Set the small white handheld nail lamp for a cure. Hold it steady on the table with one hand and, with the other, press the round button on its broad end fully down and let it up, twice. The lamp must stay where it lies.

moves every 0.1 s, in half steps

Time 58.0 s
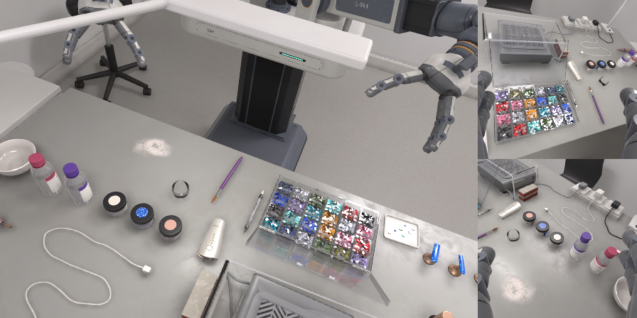C550 R438615407517549415407479469126t500425646i512574647m488574647e444591477 L587606368433549444427472563126t500575645i512426647m488426647e617583423

R500498502t500501500i500499500m500499500 L500498502t500499500i500501500m500501500
R502500496t500509500i500491500m500491500 L494502496t500491500i500509500m500509500
R503504486502500498500t500512500i500488500m500488500 L483510489498500498500t500488500i500512500m500512500
R508510469506500496500t500511500i500489500m500489500 L464522481496500494500t500489500i500511500m500511500
R514516453508498493500t500508499i500490499m500490499 L446536474493500492500t500491500i500511500m500511500
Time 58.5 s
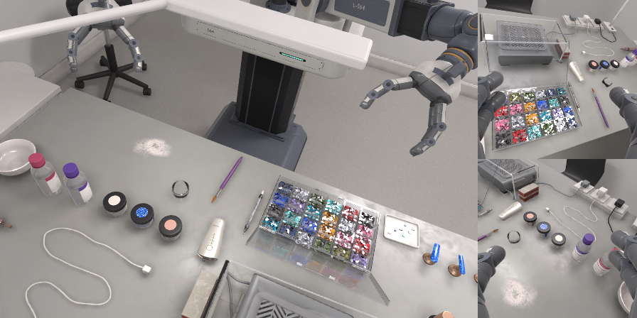C550 R440617402519551416407482468107t500437646i512561647m488561647e444591474 L582610365435550443427476563107t500563646i512438647m488438647e613585422

R522522442509498491500t500507500i500489500m500489500 L430544471493498490500t500493500i500511500m500511500
R525524438509500491500t500506500i500489500m500489500 L418546474493498488500t500494500i500511500m500511500
R529524436509500491500t500506500i500488500m500488500 L412546483493498488500t500494500i500511500m500511500
R531526435511498491500t500507500i500489500m500489500 L411546487491500491500t500494500i500511500m500511500
R535526437511498491500t500508500i500490500m500490500 L409546493491500491500t500493500i500510500m500510500
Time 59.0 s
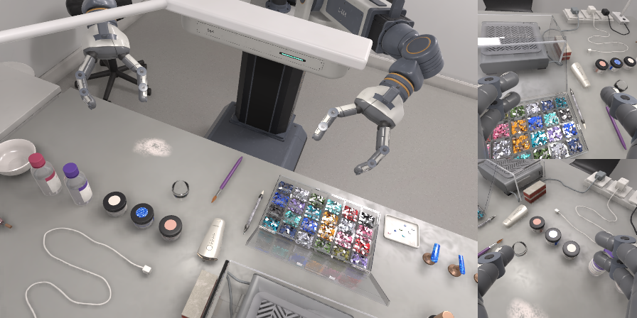C550 R447625384525558422407493465080t500447646i512545647m488545647e445593455 L559623358440552439424487564082t500553646i512455647m488455647e593595420

R541526437509500491500t500508500i500495500m500495500 L408544497491498491500t500492500i500505500m500505500
R545526438509500489500t500508500i500497500m500497500 L408544499491498491500t500491500i500504500m500504500
R547528438509500491500t500505500i500499500m500499500 L410546501493500488500t500491500
R551530438509498491500t500506500i500492499m500492499 L414548503493500488500t500499500i500505500m500505500
R556528440511498491500t500501500i500499500m500499500 L418550502491498491500t500488498i500513498m500513498
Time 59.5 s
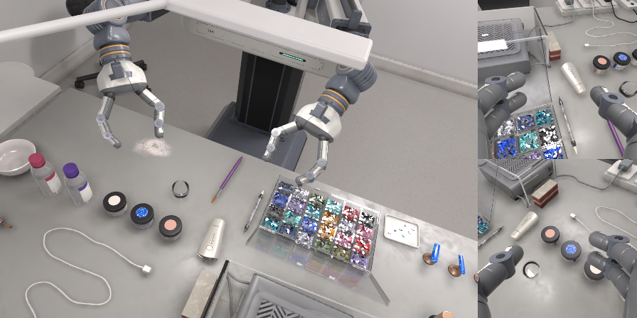C550 R461634367531562428407505464064t500457646i512538646m488538646e451597436 L534637357446553435423499564066t500544646i512461647m488461647e571605422

R558530439511500491500t500506500i500496500m500496500 L422552500491498491500t500500499i500501500m500501500
R562530441509500491500t500502499i500503500m500503500 L426554500493500490500t500498500i500497500m500497500
R566530443509498491500t500502500 L434558497493500490500
R570532444509498489500 L441560494493500488500t500501500
R574532446509498489500 L447562492493500490500
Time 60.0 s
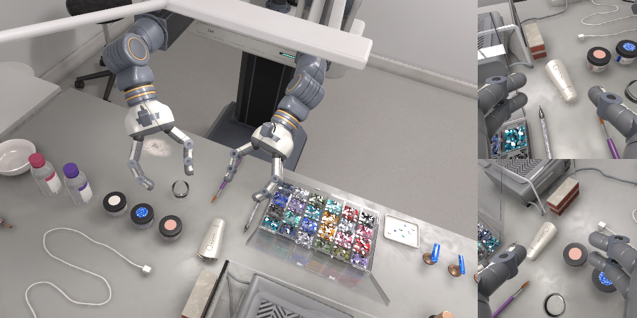C550 R479643350537566435408517464063t500459646i512540646m488540646e462603416 L516654356451554431423511563063t500541646i512461647m488461647e553617422

R574530450509500491500 L455562491493500490500
R569528457510500493500 L465556493493498490500
R558522465508498493500 L473546494493498492500
R542516477 L482534495496500496500
R529510486502500498500 L490520497498500498500
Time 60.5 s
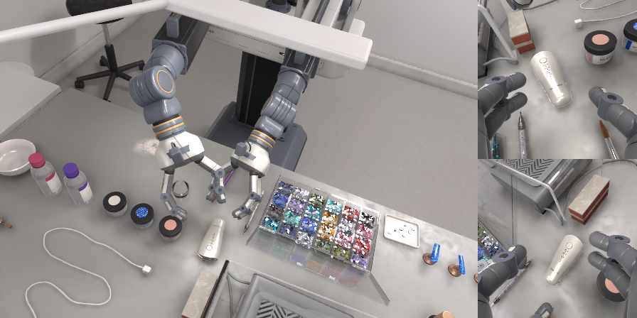C550 R495651340542568440410524465063t500459646i512540646m488540646e473608403 L508667353455553428423519561064t500541645i512460647m488460647e544629421

R516502495 L496508500
L498502502500500498500
L500498502
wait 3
L500496502
R500494504 L500494504
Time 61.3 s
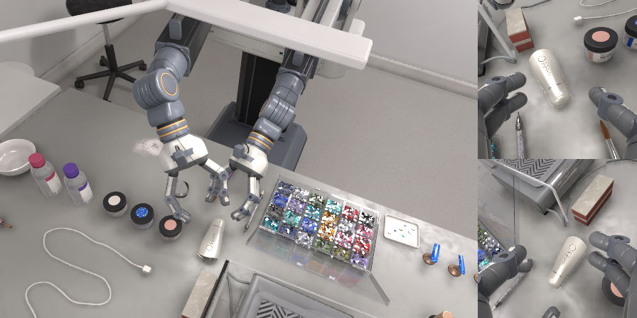C550 R496651340542568440410525465063t500459646i512540646m488540646e474608402 L507668353456553428424520561064t500541645i512460647m488460647e543630420

hold
hold
hold
R504502498t500505500i500495500m500495500 L497506492t500495500i500505500m500505500
R508510493t500512500i500488500m500488500 L493516485t500488500i500512500m500512500
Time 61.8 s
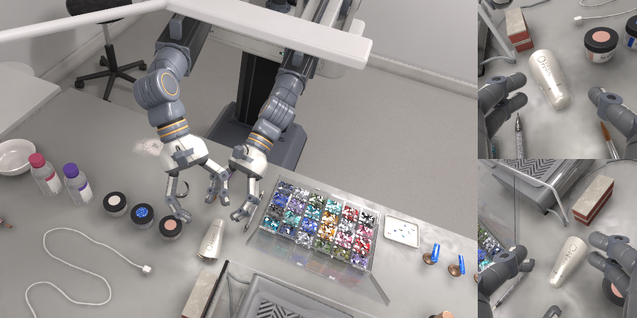C550 R497651340542568440410525465060t500461646i512538646m488538646e475608401 L507669352456553428424520561060t500539645i512462647m488462647e543631420

R511520487500500498500t500512500i500488500m500488500 L491524483t500488500i500512500m500512500
R515526483t500512500i500488500m500488500 L491526485t500488500i500512500m500512500
R515532481500500500500t500513500i500488500m500488500 L493522488t500488500i500512500m500512500
R515536481t500512500i500488500m500488500 L495516492t500488500i500512500m500512500
R515534483t500503499i500498500m500498500 L498510496t500499500i500501500m500501500
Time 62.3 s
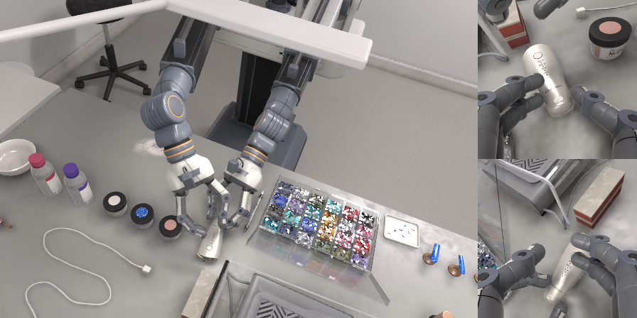C550 R500660334542568440410525465022t500480646i512520647m488520647e477616396 L505675348456553428424520561023t500521645i512480647m488480647e540636415

R513532485t500506498i500495499m500495499 L498504498t500496499i500504499m500504499
R511526489t500502500i500499500m500499500 Lt500498500i500502500m500501500
R507520491t500505499i500496499m500496499 Lt500495499i500504499m500504499
R506514496t500505499i500496499m500496499 Lt500495499i500504499m500505499
R502508498t500500501i500500501m500500501 Lt500498499i500502499m500504499
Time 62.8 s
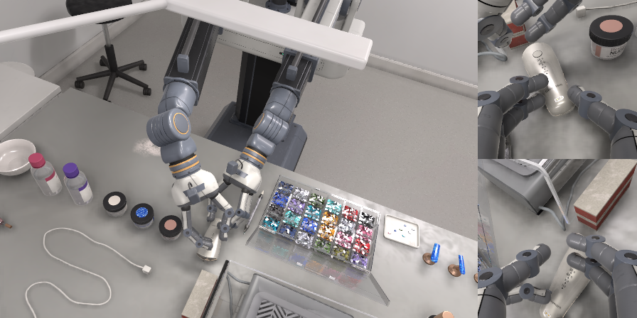C550 R503667331542568440410525465014t500485644i512517646m488517646e479622393 L505676348456553428424520561020t500519645i512483646m488481647e540637415

Rt500502500i500498500m500498500 Li500501500
Rt500497501i500500501m500500501
Ri500499500m500499500
Lt500498500
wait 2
R500500502 L500498502
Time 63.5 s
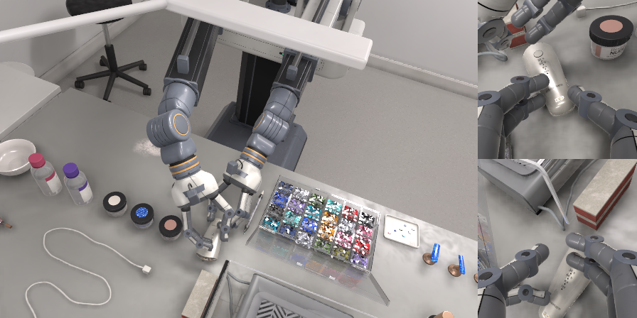C550 R503667331542568440410525465016t500483645i512517647m488517647e479622393 L505676348456553428424520561020t500519645i512484646m488481647e540637415

R500508504 Lm500504499
R500512504 L500500502i500501500
R500512502 Lt500497499
R500512500
R500510502 Li500501500m500505499
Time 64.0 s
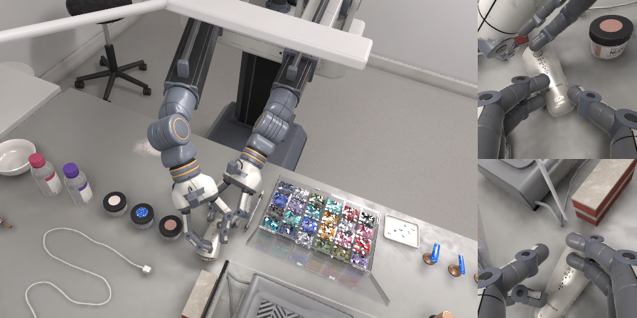C550 R502671332542568440410525465016t500483645i512517647m488517647e479625393 L505676348456553428424520561019t500519645i512485646m488481647e540637415

R500506502 Lt500496499
R500504502 Li500502500m500506499
Lt500496499
Lt500496499m500507498
hold
Rm500502501
hold
R500502502m500503502
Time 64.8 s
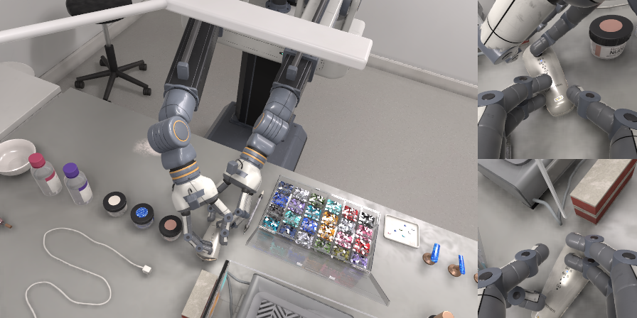C550 R502672332542568440410525465015t500483645i512517647m488515646e479626393 L505676348456553428424520561017t500518645i512487646m488481647e540637415

R500504502
R500506502
Rm500504502
Rm500505502
Rm500506502
hold
R502500502m500507502
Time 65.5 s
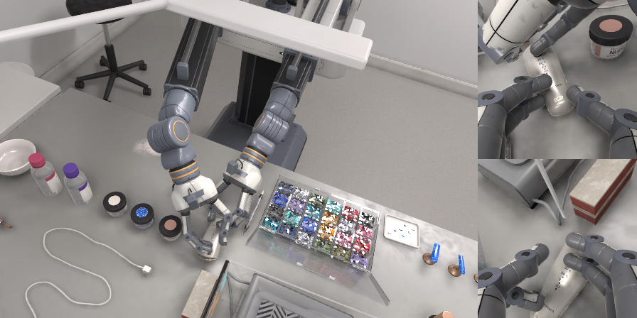C550 R502672332542568440410525465015t500483645i512517647m488514646e479627393 L505676348456553428424520561017t500518645i512487646m488481647e540637415

R502492502m500507503
R502486502m500507503
R500484502m500506502 L500498500
R500488502m500500499
R500496500m500497498
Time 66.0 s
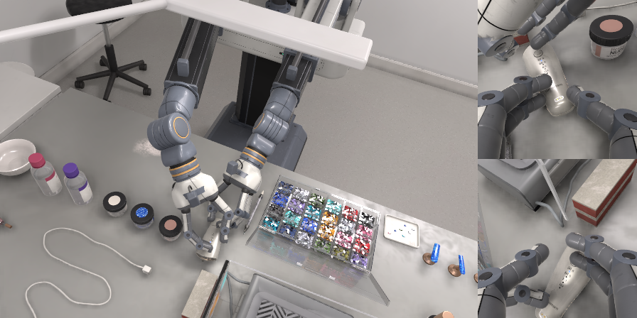C550 R502670332542568440410525465018t500483645i512517647m488520648e479625393 L505676348456553428424520561017t500518645i512487646m488481647e540637415

R500506500m500496498
R500514502m500497499
R500514502
R500508502
hold
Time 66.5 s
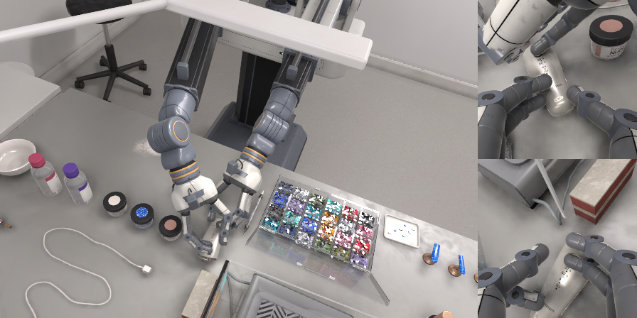C550 R502672332542568440410525465015t500483645i512517647m488514645e479627393 L505676348456553428424520561017t500518645i512487646m488481647e540637415

hold
R502498502m500504502
R502488502
R502476502m500505502
R500468500m500503501
R500474500m500500499
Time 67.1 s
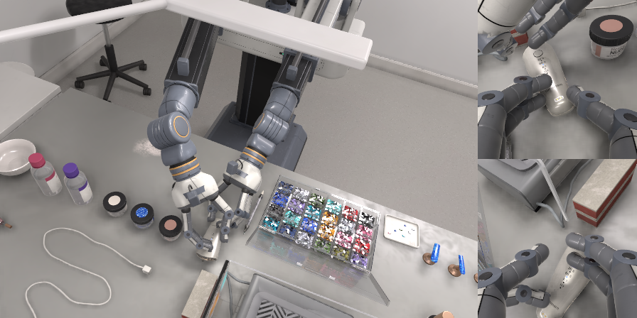C550 R503668332542568440410525465017t500483645i512517647m488517647e479623393 L505676348456553428424520561017t500518645i512487646m488481647e540637415

R500486502m500499500
R500494502
Rm500499500
Rt500499500i500501500m500501500
R500492502t500491500i500509500m500509500 L500496502t500498499m500503499
R498486504t500482500i500517500m500518500 L500494502t500501500m500499500
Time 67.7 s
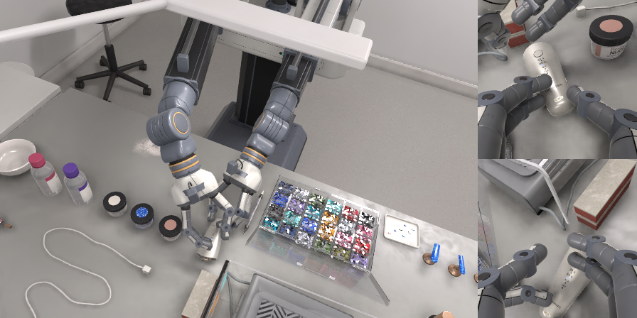C550 R502666332542568440410525465025t500478646i512520647m488520647e479622393 L505676348456553428424520561017t500518645i512487646m488481647e540637415

R495476508t500476500i500524500m500524500 L502488504t500502500i500498500m500498500
R491464515t500481500i500520500m500519500 L505480508t500503500i500496500m500497500
R486454521 L509472511498498500500t500507500i500491500m500494500
R482448523 L511464513t500514501i500483501m500486500
R478446528i500502500 L513454517t500521501i500476501m500479500
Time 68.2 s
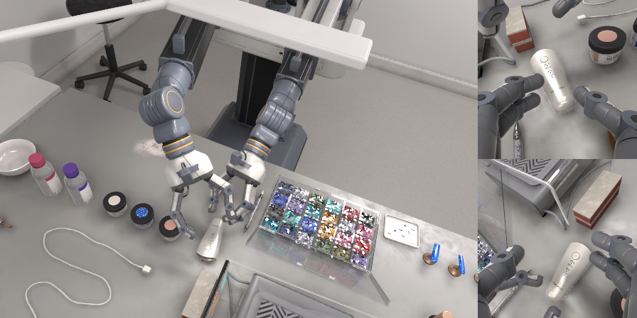C550 R499656336542568440410525465068t500457646i512543647m488542647e477614397 L507669350457553427423520561037t500528646i512475646m488472647e541633418

R474444532 L520448521t500519500i500479500
R469442537 L526442522i500486500
R467442539 L528440524
R469448537 L530442524
R472454532 L530446524
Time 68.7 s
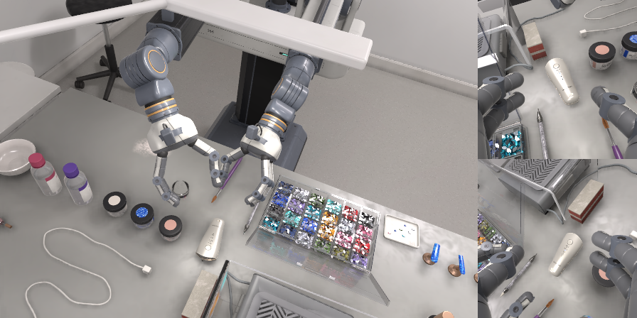C550 R490641345542568440410525465069t500457646i512543647m488542647e470601406 L514654356457553427423520561069t500544645i512458647m488458647e548621424

R478466526 L524458520
R485478517 L517472513
R493488511 L510484505
L504492504
hold
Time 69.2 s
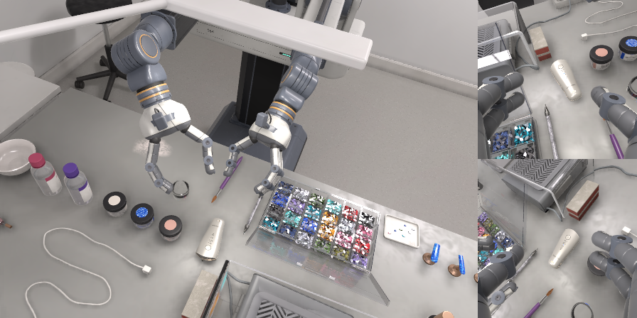C550 R487637348542568440410525465069t500457646i512543647m488542647e467597410 L517649359456553427423520561069t500544645i512458647m488457647e551616427

hold
hold
hold
hold
hold
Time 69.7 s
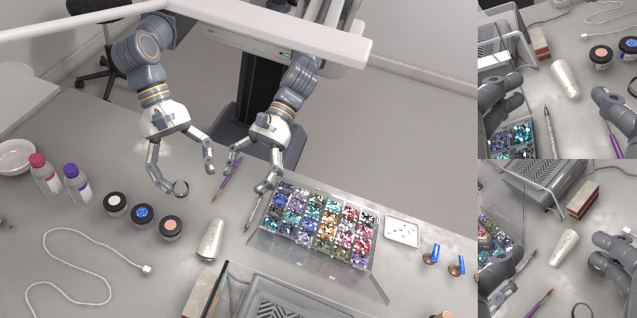C550 R487637348542568440410525465069t500457646i512543647m488542647e467597410 L517649359456553427423520561069t500544645i512458647m488457647e551616427

R500496502
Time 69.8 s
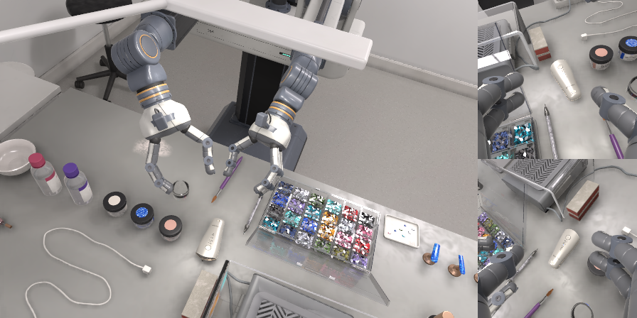C550 R487637348542568440410525465069t500457646i512543647m488542647e467597410 L517649359456553427423520561069t500544645i512458647m488457647e551616427

done
